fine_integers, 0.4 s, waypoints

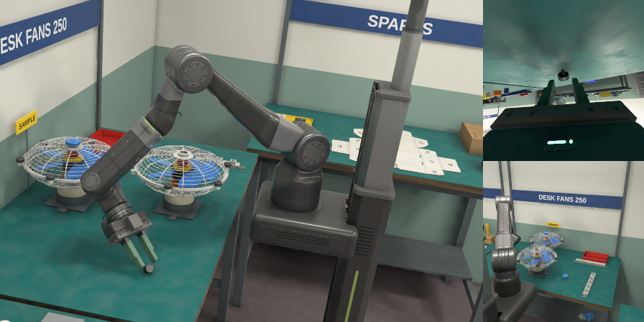R 400 361 33, -67 39 -63, -51 -86 0, 34. Base. Camera 59 1593 865, 10 -92 -39, -98 -16 12
40043,36124,3313,-25618,6997,12138,3399,0,0,0

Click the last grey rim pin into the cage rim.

39310,36470,4694,-28701,7838,6068,3399,-13,13,3
